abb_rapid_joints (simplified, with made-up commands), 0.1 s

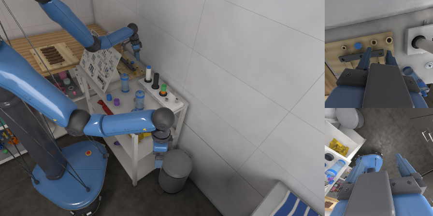R joints 9 30 85 0 -115 -9, 592 -300 240, 0 0 -100, 0 -100 0, 94. L joints 47 25 72 5 -90 -30, 463 595 132, 16 4 -99, 28 -96 1, 44. Torso joints 815. Base. Camera 523 -698 931, 10 69 -72, 99 -4 11
T_ROB_R: MoveAbsJ [9.4,30.2,84.5,0.0,-114.7,-9.4], v10, fine, tool0;
T_ROB_R: g_MoveTo 94.0;
T_ROB_L: MoveAbsJ [46.8,25.3,72.2,5.0,-89.7,-30.2], v10, fine, tool0;
T_ROB_L: g_MoveTo 44.3;
Set_torso [815.0];
Set_base [0.0,0.0,0.0];

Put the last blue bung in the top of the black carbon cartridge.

T_ROB_R: MoveAbsJ [9.3,30.2,84.5,0.0,-114.7,-9.3], v10, fine, tool0;
T_ROB_L: MoveAbsJ [51.5,29.3,61.0,4.8,-83.7,-36.7], v500, fine, tool0;
Set_base [0.1,-0.2,0.0];
